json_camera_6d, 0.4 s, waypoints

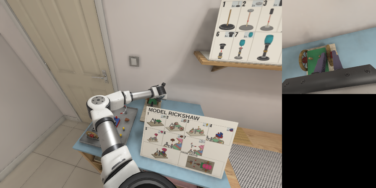R 154 36 810, 15 23 96, 97 14 -18, 20. Base. Head 9 38. Camera 627, 0 -79 -62
{"arm": {"position": [0.154, 0.036, 0.810], "rotation": [0.176, -0.964, 0.199, 0.973, 0.140, -0.183], "gripper": 0.020}, "base": [0.000, 0.000, 0.000], "head": [0.156, 0.663]}

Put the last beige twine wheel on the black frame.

{"arm": {"position": [0.119, 0.025, 0.759], "rotation": [0.097, -0.972, 0.216, 0.991, 0.073, -0.114], "gripper": 0.030}, "base": [0.000, 0.000, 0.000], "head": [0.155, 0.663]}
